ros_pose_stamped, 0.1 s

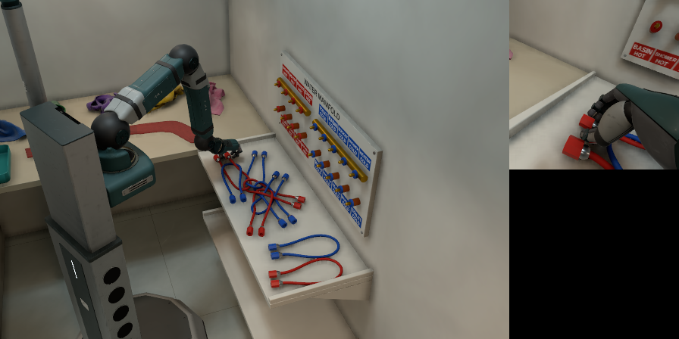R 606 84 798, 24 36 -90, 93 -36 11, 27, tips 15 25 125, 21 67 126, 4 67 126. Base. Camera -600 -1247 2046, 58 56 -59, 70 -72 0
pose: {position: {x: 0.6064, y: 0.0841, z: 0.7982}, orientation: {x: -0.798, y: -0.561, z: -0.208, w: 0.080}}
gripper: {position: 0.0270}
thumb: {thumb_x: 0.0148, thumb_y: 0.0248, thumb_z: 0.1245}
index: {index_x: 0.0210, index_y: 0.0668, index_z: 0.1257}
middle: {middle_x: 0.0039, middle_y: 0.0668, middle_z: 0.1259}
base: {forward: 0.0000, left: 0.0000, turn_left: 0.000}

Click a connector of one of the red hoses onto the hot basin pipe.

pose: {position: {x: 0.6064, y: 0.0841, z: 0.7982}, orientation: {x: -0.797, y: -0.561, z: -0.208, w: 0.080}}
gripper: {position: 0.0029}
thumb: {thumb_x: 0.0148, thumb_y: 0.0368, thumb_z: 0.1245}
index: {index_x: 0.0210, index_y: 0.0577, index_z: 0.1254}
middle: {middle_x: 0.0039, middle_y: 0.0558, middle_z: 0.1249}
base: {forward: -0.0001, left: 0.0000, turn_left: 0.000}
